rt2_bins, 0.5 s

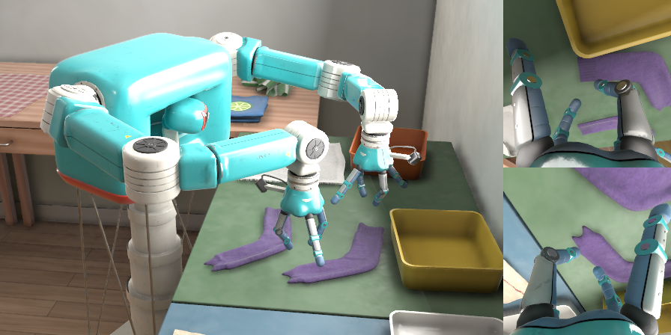R 509 -129 884, 0 0 -100, 63 78 0, 32, tips 0 -23 123, 95 0 110, 0 22 123, -95 0 109. L 552 112 894, -1 0 -100, 85 -53 0, 32, tips 0 23 123, 93 0 111, 0 -23 123, -93 0 111. Base. Camera 1021 -1099 1545, -49 76 -42, 84 54 0

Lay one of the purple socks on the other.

0 128 128 128 128 128 128 190 128 128 128 128 128 128 128 128 128 128 128 128 129 126 128 127 128 129 191 128 128 128 128 128 128 128 128 128 128 128 128 128 128 128
